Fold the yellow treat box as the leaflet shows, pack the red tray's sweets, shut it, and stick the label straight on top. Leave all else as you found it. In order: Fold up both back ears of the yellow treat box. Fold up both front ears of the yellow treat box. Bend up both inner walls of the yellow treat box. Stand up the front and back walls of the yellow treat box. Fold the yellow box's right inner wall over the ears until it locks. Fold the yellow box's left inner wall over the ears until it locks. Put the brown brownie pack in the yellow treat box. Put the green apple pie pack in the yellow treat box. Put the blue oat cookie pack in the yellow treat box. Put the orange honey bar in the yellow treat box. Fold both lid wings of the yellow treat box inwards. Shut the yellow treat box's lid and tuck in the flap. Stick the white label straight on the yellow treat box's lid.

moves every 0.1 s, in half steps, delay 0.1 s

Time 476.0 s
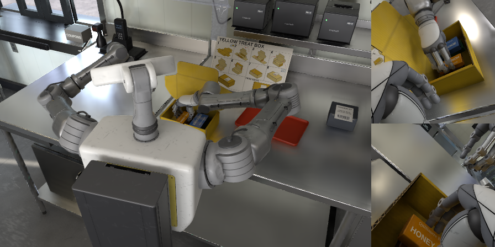C538 R500730558490598517411484542037t514522634i525575635m507576635r489571631e592658487 L454705577501600509400500508037t514476634i525423635m507422635r489422631e373676514

Rt500501500i500501500m500500501r500500499 L507492499490480495500t499507500i500493500m500493500r500493500
R502488496t500499500m500501500r500501500 L510490499486472494500t499508500i500492500m500493500r500493500
R502460496i500501500m500501500r500502500 L510490499483468494500t499505500m500495500
R499434496t500499500i500501500m500501499e499444501 L511490498482468492500e504504502
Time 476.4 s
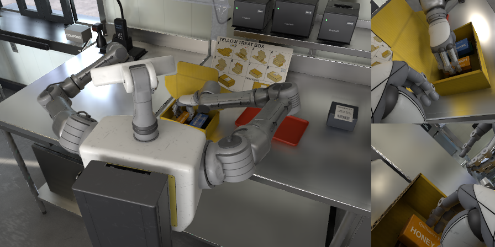C538 R500729558490598516411484542040t514520634i525577635m507577636r489572631e592657487 L455704577503600501400504494051t513483634i525415635m507416635r489415631e373677514

R500424494t500499500m500502500r500502500 L511490498483466491500e499504499
R512436489497508503500t499496500i500506500m500506500r500506500 L510490496485466492500
R534458480493520507500t499494500i500508500m500508500r500511500 L510490496483468494500
R551476473491530511500t499496500r500511500 L513490499483468494500
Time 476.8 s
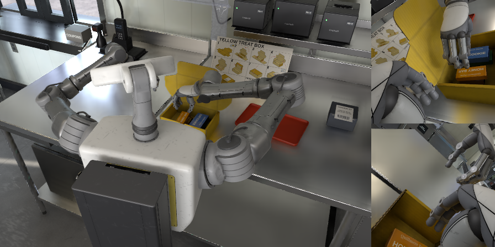C538 R501716557490598516413484546046t513518634i525580635m507581635r489577631e594647486 L457702576510599491405507470053t513484634i525414635m507414635r489414631e371677513

R558482472490534512500t500499500 L514492498483468491500
R557482470488536514500 L511492498483468491500
R554482470487534512500 L509490498485468492500
R554484470488534511500 L509490498483468494500
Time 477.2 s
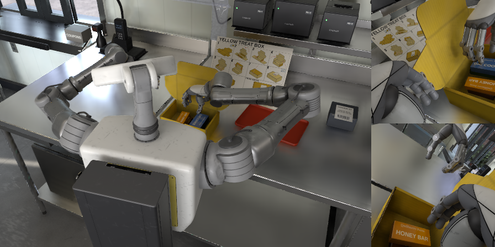C538 R512712551484598511428481567053t513516634i525585635m507585635r489586631e605651476 L460701576519597482414507449053t513484634i525414635m507414635r489414631e370678512

R554482470490534512500 L509492498483468494500
R554482470490534512500 L510492499482468492500
R555482471488534511500 L511492503483468491500
R557484470488534511500 L515494516483468491500
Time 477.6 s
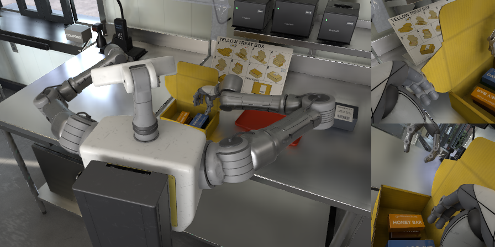C538 R523709546478597508448482583053t513516634i525585635m507585635r489586631e615655466 L462699576528593475429503430053t513484634i525414635m507414635r489414631e369678511

R555484469488534511500e532498452 L521496535485468489500
R554484470490534512500e529494455 L531498558486468488500
R555482471490534512500 L539502578488470487500
R555482471488534511500 L545504589489474488500
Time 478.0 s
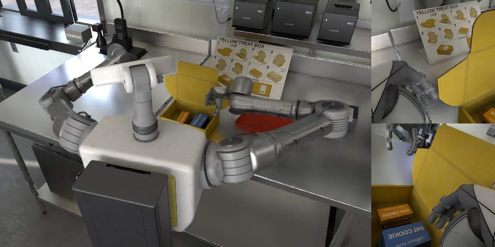C538 R534705540472596507471485595053t513516634i525585635m507585635r489586631e622655455 L467699585542587473446499416053t513484634i525414635m507414635r489414631e373680514

R554484470488534511500 L554502589492480491500
R554482470488534511500 L549500566497488494500
R554482467488534511500 L527498532
R552482474490534512500 L507498507503498500500
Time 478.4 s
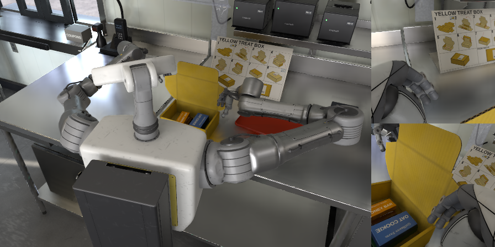C538 R545702535466594506497492600053t513516634i525585635m507585635r489586631e627653445 L477699601550583473457497410054t513484634i525414635m507414635r489414631e389680522

R550484484491534514500
R552488507492532515500
R554492535495532515500
R551498562499532517500e495512515
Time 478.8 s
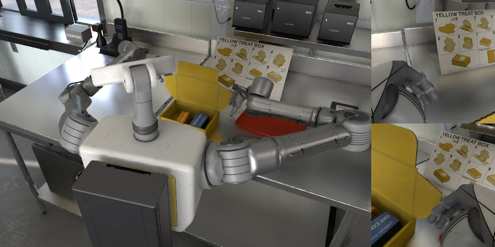C538 R555699533458590510521499598053t513516634i525585635m507585635r489586631e630651436 L477699601550583474457498410054t513484634i525414635m507414635r489414631e390680522

R547502582502530520500e490524531
R537502594505526517500e483528550
R525502602504520513500
R510500583504512507500
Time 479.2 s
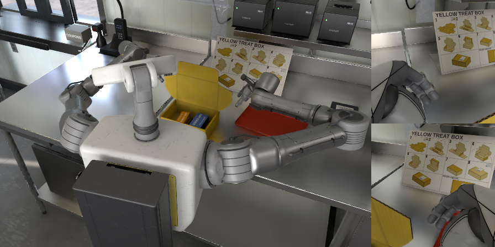C538 R564699551450584519539502592053t513516634i525585635m507585635r489586631e629654440 L478699602550583474457498410054t513484634i525414635m507414635r489414631e390680522

R502498544
L499496496
R499496496501502499500
R499498496
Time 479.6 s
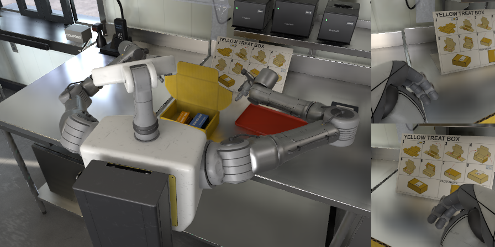C538 R565699560448583522543502590053t513516634i525585635m507585635r489586631e626657447 L477699602550583474457498410054t513484634i525414635m507414635r489414631e390681522

hold
hold
hold
R499496499 L499498499
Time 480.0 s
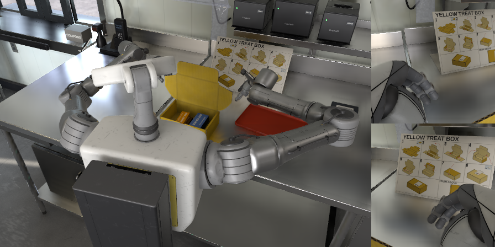C538 R565700560449583522543502590053t513516634i525585635m507585635r489586631e626657448 L477699602550583474457498410054t513484634i525414635m507414635r489414631e390681522

L499498499
hold
hold
R491498502 L507498496
R484496506 L515498492
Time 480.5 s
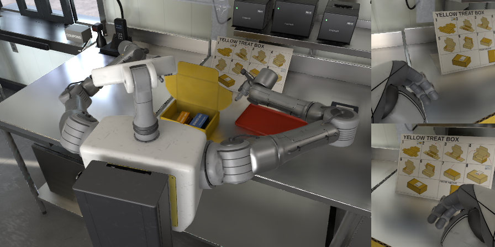C538 R565699560449583522543502590053t513516634i525585635m507585635r489586631e626657448 L477699602550583474457498410054t513484634i525414635m507414635r489414631e390681522

R481496506 L517498490
R483498502 L513498488
R483498491501500501500 L505496482500502497500
R483498478 L494498476
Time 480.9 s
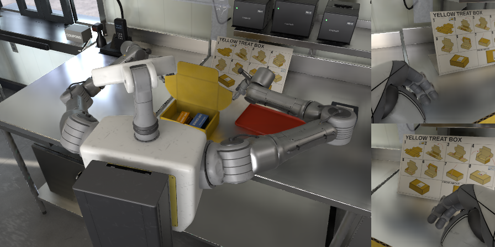C538 R562699562449583522543502590053t513516634i525585635m507585635r489586631e625658450 L480699600550583474457498410054t513484634i525414635m507414635r489414631e391681523

R480498469501500504500 L489498467497500497500
R473498465503500506500 L491498457496498496500
R462500464502500509500 L498498448495500494500
R452500465502500509500t500499500 L503498441495500494500
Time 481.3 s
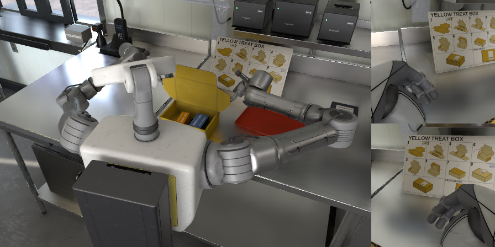C538 R558699557447581523543502590053t513517634i525585635m507585635r489586631e626660448 L479699595551581473457498410053t513483634i525414635m507414635r489414631e386683520

R445500472501500507500 L511500441493500493500t500501500
R444498483501500507500 L521500446493500493500
R446500500501500510500e483520529 L533500459493500493500
R454502512502502509500e482522530 L538500471496500493500
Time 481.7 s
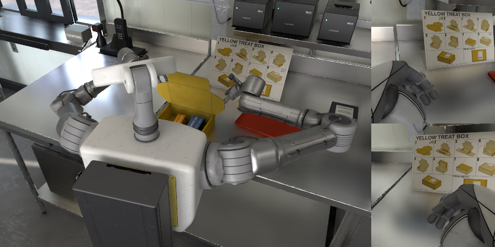C538 R548699551442578525543504590053t513517634i525585635m507585635r489586631e625664448 L482699583555578470457496410053t513483634i525414635m507414635r489414631e381687516

R471502510t500498500 L528500483t500502500
R489502502501500501500
L500496497
hold
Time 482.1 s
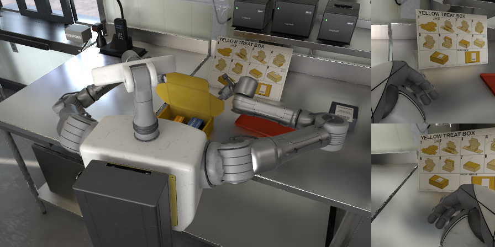C538 R541699554440575526544504590053t513516634i525585635m507585635r489586631e622667453 L487699580558576469457496410054t513484634i525414635m507414635r489414631e383689516

R500498497500500500500
hold
R504498499t500501500i499499500m500499500r500499500 L496498501t500499500i500501500m500501500r500501500
R534496496507502505500t501505500i499495500m500496500r500495500 L473496527500502494500t501495500i500505500m500505500r500505500
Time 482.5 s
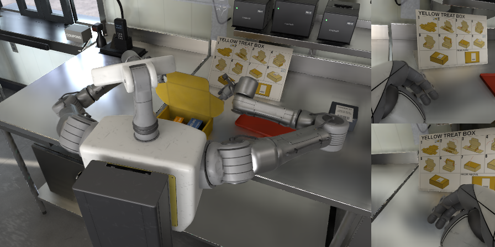C538 R541699553439575525543505590054t513515634i525585635m507585635r489586631e622667452 L487699580558575469457496410054t513485634i525414635m507414635r489414631e383689516

R570494491514502509500t501509500i500492500m500492500r500492500 L442494555502502487500t501492500i500508500m500508500r500508500
R584496467518502516500t502511500i500489500m500490500r500489500 L414494560498500480500t502489500i500510500m500510500r500510500
R575498443516500521500t500501500i500499500m499500500r500495500 L399496538493500474500t500499500i500501500m499500500r500505500
R536504421513500523500t500505499i500497499m500499500r500495500 L403504488490500474500t501490498i500505499m500502499r500504500
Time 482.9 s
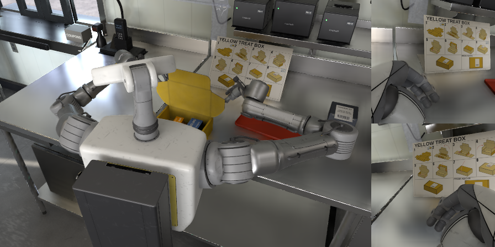C538 R552699552435570531544501590038t514523634i525577635m507578635r489578631e627669441 L477699589563571468456499410039t514477634i525422635m507422635r489422631e381689515

R498508415510500520500t500500501i500498500m500498500r500499500e517534414 L419508447490500477500t500501500i500501500m500502500r500501500
R482506438506500513500t501503500i500496500r500497500 L452508447492500485500t500497500i500504500r500503500
R489502473t500503500i500497500m500496500 Lt500499501i500502501m500504501
R497502497i500499500m500499500r500499500 L500502497t500498500i500501500m500501500
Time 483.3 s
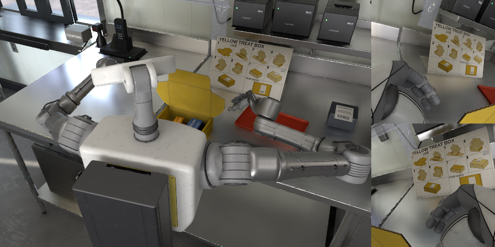C538 R555699537427558537544499590033t514525634i525574635m507576635r489574631e632674423 L462699583573558464456500410033t515474634i525425635m507424635r489425631e369693505

Rt501507499i500497500m500499500 L504502502500500500500t501486497i499507499m500504499
Rt500501500i500499500m500498500 Lt500499500i500502500m500502500
Rt500502500m500499500 Lt500495499i500503500m500502500
Rt500498500 Lt499506502i501498501
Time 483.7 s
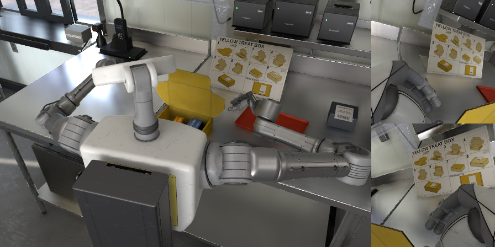C538 R555700537427558536544500590026t515531634i525571635m507574635r489573631e632674423 L462700583574557464456500410020t516465633i524430635m507428635r489427631e369694504

Rt500499500m500499500
R499500499 L502500496
R486502499 L508502482
R472504501 L516506467
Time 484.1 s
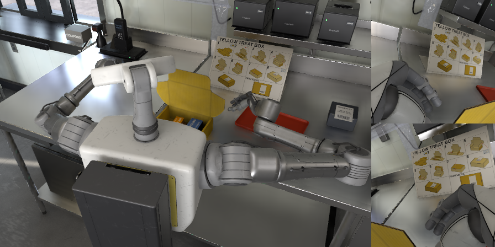C538 R555700537427558536544500590026t515529634i525572635m507572635r489573631e632675423 L462699582574557464456500410026t515471634i525428636m506428635r489427631e368694504

R454504506 L533504465e499506496
R446502512 L547500474e512504508
R458500511 L539498486
hold
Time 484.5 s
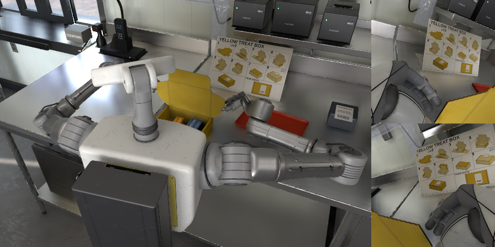C538 R547701538427558536544500590026t515529634i525572635m507572635r489573631e629680429 L468700577574557464456500410026t515471635i525428636m506428635r489427631e368695503

hold
hold
hold
L500498497
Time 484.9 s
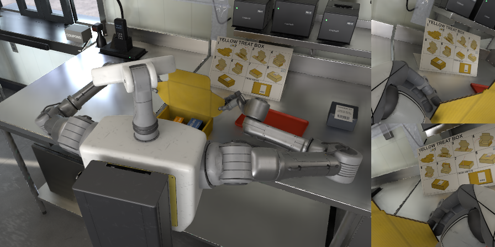C538 R545701539427558536544500590026t515529634i525572635m507572635r489573631e628681431 L470700576574557464456500410026t515471635i525428636m506428635r489427631e369695503

hold
hold
R502498496
hold
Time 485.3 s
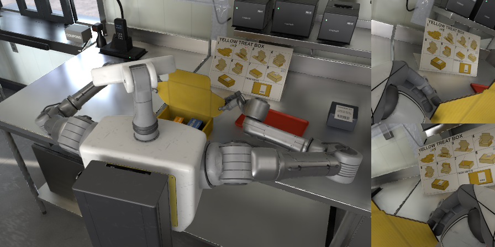C538 R545701539427558536544500590026t515529634i525572635m507572635r489573631e628681431 L470700576574557464456500410026t515471635i525428636m506428635r489427631e369695503

R500498497
hold
Rt500502500i500498500m500498500r500497500 Lt501495500i500504500m500503500r500502500
Rt500503500i500496500m500496500r500495500 Lt501494500i500506500m500504500r500504500
Rm500496500r500495500 Lt501494500i500506500m500504501r500504500
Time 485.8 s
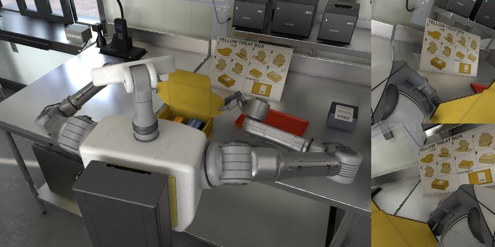C538 R545701539427558536544500590025t515530634i525571635m507571635r489571631e628681431 L470700576574557464456500410023t515469635i525430636m506430635r489428631e369695503

Rt500503500i500496500m500496500r500495500 Lt501495500i500506500m500505500r500504500
Rt500503500i500496500m500496500r500495500 Lt501495500i500506500m500505500r500504500
Ri500496500m500496500r500495500 Lt501495500i500506500m500506500r500504500
Rt500503500i500496500m500496500r500495500 Lt501495500i500507500m500505500r500504500
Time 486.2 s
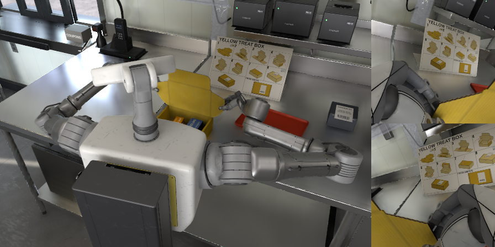C538 R545701539427558536544500590016t516534634i525566635m507566635r489565631e628681431 L470700576574557464456500410009t516462635i525438636m506436635r489433631e369695503

Rt500503500i500496500m500496500r500495500 Lt501495500i499507500m500505500r500504500
Ri500496500m500495500r500495500 Lt501495500m500506500r500504500
Rt500503500i500495500m500495500r500495500 Lt500500499i499503499m500505500r500504500
Rt500503501i500495500m500495500r500496500 Lt501489496i499508497m500502498r500506500
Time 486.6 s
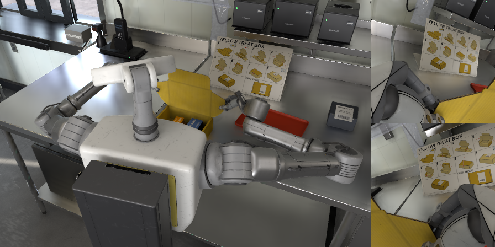C538 R545701539427558536544500590008t516537634i525561635m507561635r489559632e628681431 L470700576574557464456500410000t517459635i525443637m507442636r489438631e369695503

Rt500503501i500495500m500501500 Lt503477491i497513495m500504497r500508500
Rt501504500i500496500 Lt504465484i496516493m499505496r500508500
Rt501506500 Lt504466484
Rt501505499i499497499m500498500r500499500 Lt504467484i496516493m499506497
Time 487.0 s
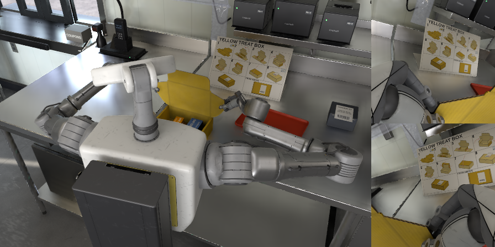C538 R545701539427558536544500590002t517540635i525556636m507560635r489555632e628681431 L470701576574557464456500410000t517458635i527447635m506443634r489447631e369695503

Rt502516494i498491496m500494498r500497500 Lt504467485m500507497r500504498
Rt503526488i496485493m499491496 Lt504468485
Rt503530485i496482491m499492495 Lt504467485
Rt503530486i496481491m499492496r500494497 Lt503473489i499514495m500504498r500501500
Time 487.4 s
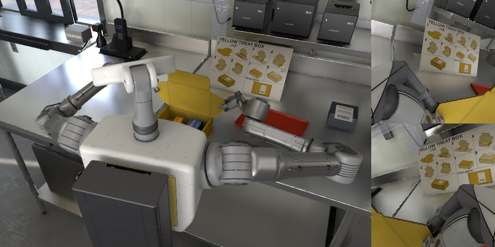C538 R545701539427558536544500590000t517543634i524556636m506558635r489554632e628681431 L470700576574557464456500410000t517458635i522446636m506444635r489449630e369695503

Rt503529487 Lt502476490i500512495m500503498
Rt503529487r500494497 Lt502476490
Rt503529486 Lt502477490i497514494m500505497r500501499
Rt503529486m500493497 Lt502476490i495515494r500502499
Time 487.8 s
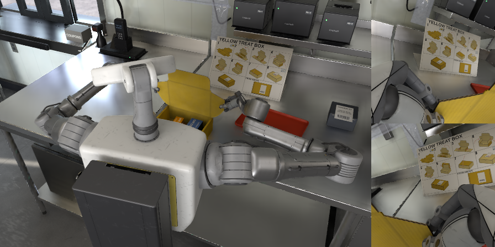C538 R545701539427558536544500590000t517543634i525556635m506557634r489553632e628681431 L470701576574557464456500410000t517457634i526444636m507442635r489450631e369695503

Rt503529486 Lt502473488i495517493m499507497
Rt502529486 Lt502472488i496518492
Rt502529486 Lt502472487i497519492
R499496496t502529486 L499496496t502471487
Rt502529486 Lt502471486m500508496
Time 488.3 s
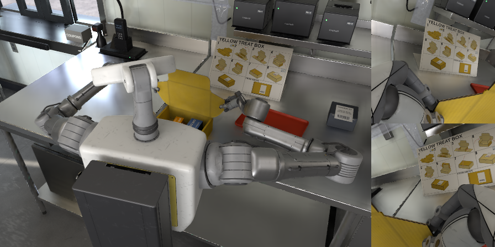C538 R545701539427558536544500590000t517543634i526556635m506557635r489553632e628681431 L470700576574557464456500410000t517456634i522443636m506442635r489452630e369695503

Rt502529486 Lt502471486i500521491
Rt502529486 Lt502469485
Rt502529487 Lt502470486i500521491
R500498497501508501500t502529487 L501498501500488500500t502470486
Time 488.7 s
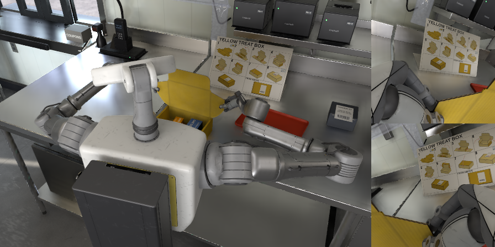C538 R545701539427558536544500590000t517543634i526556635m506557635r489553632e628681431 L470700576574557464456500410000t517457634i523444636m507442635r489452630e368695503

R500498497501516501500t502529487 L504498504499474501500t502470486i497520491
R499498496500520500500t502528486 L503498500500464500500t502470485
R499496496500522500500t502528487 L505498493500462500500t501470485i496518492
R497498497500528500500t501528487e479534524 L506498489501464499500t501470486i494517493m499509496
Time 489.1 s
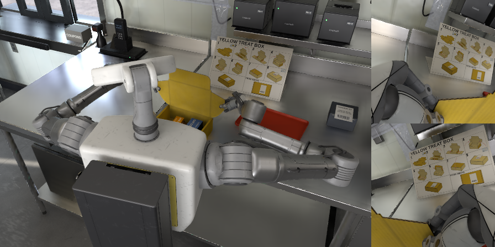C538 R545701539431558544554500584000t517543634i526556636m506558635r489548629e627686431 L471700577579558478473500404000t517457634i527445636m507441635r489452630e366696501

R494500497500534500500t501528487 L512500489501466499500t501470486i494516493
R489500499500538500500t501527487 L516500488500466500500t501470486m499510495
R483500502500536500500t501527487m499491495 L520498487500466500500t502470486
R478498506501534501500t501527487m499490495e450544564 L519498488501478499500t502470486
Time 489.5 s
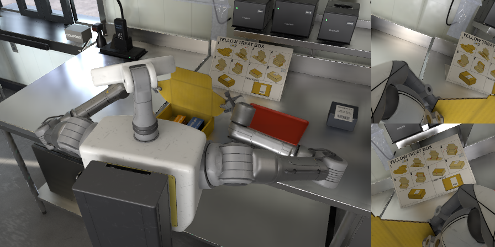C538 R545701539444558559572500569000t518544634i526556636m506559635r489548629e622693436 L472700577581558498498500400000t517456634i529445636m507441635r489452630e368705496

R473500509501532501500t501527488e446538568 Lt502471486i492517492
R477500507500522500500t503528487i495482492m500491496 Lt502471486i492519492
Rt503528487 Lt502471486
Rt503528487 Lt502471486i493522490m499507497
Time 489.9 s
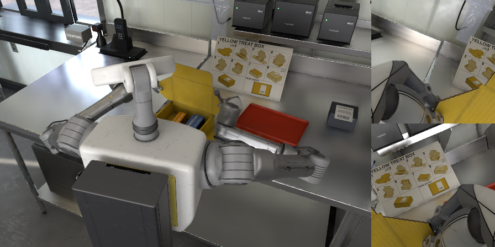C538 R543701541456558569584500554000t518544634i527556636m506559635r489548629e613701447 L473700577582558505506500400000t517456634i525442637m507443634r489452630e372710495

R494498500t503528487 L509498492500502500500t502471486i497523490
Rt503528486 Lt502470486m500505498
Rt504528486 Lt502470486i496523490m500505498
Rt504528486 L507500496t502470486i495522491
R496498501501508501500t504528486 L507500499500512500500t502470486i495522490
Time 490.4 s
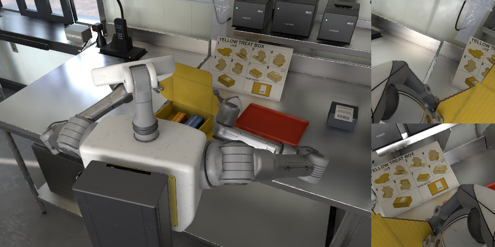C538 R543701541456558569584500554000t518544633i528556636m507559635r489548629e613701448 L473700576582557505506500400000t517456634i525442637m507444634r489452629e372711495

R496496504501520501500t504528487i492481491 L510498502500520500500t502470486
R493496507500526500500t504528487m499490495 L510496502500524500500t502469486i494521491
R488498508500526500500t504528487 L513498499500524500500t502469486
R487498506501520499500t504528487 L516500497500522500500t502469485
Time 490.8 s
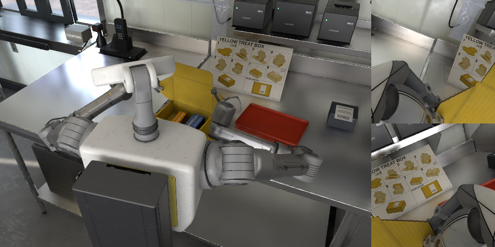C538 R543700542464557574590501544000t518545633i527556636m507560636r489548629e608704452 L474700577582557498497500400000t517457634i526442637m507444634r489452629e370706497

R487498506501514499500t504528487e470504535 L519498494501518501500t502470485i495523490
R490498507t504528487 L517498492501512501500t502470485m500504498
R493498504t505529486i493480490m500493497 Lt502470485
Lt502470485
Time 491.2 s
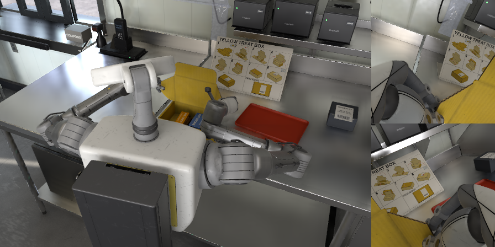C538 R543700543473557578595500533000t517543634i527557636m506557634r489548629e602705458 L475700577581557489487500401000t517457634i526442637m507444634r489452629e370703500

Lt502469485
L507498493t502469485
L507498493500502500500t502469485
R496500501500498500500 L506500489500490500500t502469486m499503499
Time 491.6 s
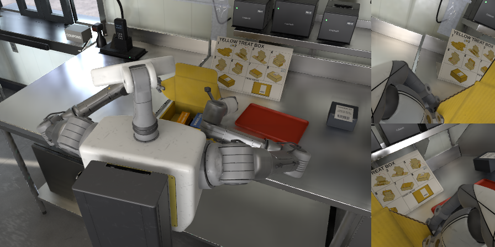C538 R542700543473557578595500532000t517543634i527557636m506557635r489548629e602706459 L476700577581557489487500401000t517457634i526442637m507444634r489452629e370702500

L504502483500476500500t502469486
R493500501500500500500 L507502480500468500500t502470486i494523490
R489498502 L512500478500466500500t502470486m500504498
R486498502 L515500478500466500500t501470486e547548492
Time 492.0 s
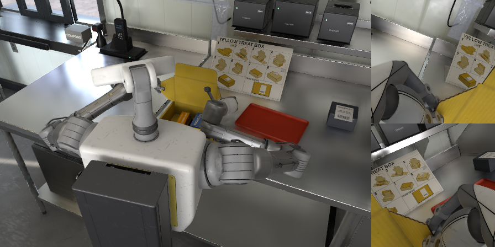C538 R542700544474557578595500531000t517543634i527557636m506557635r489548629e601706459 L475700576582557501501500400000t517456634i526442637m506443635r489452629e372709497

R486500502499498499500 L519500480500468500500t501470486
R483500502m500495498 L522500480501470501500t501470486
R481500503500498500500 L525500480501474501500t501470486
R478498506500498500500 L528498480500478500500t501470486
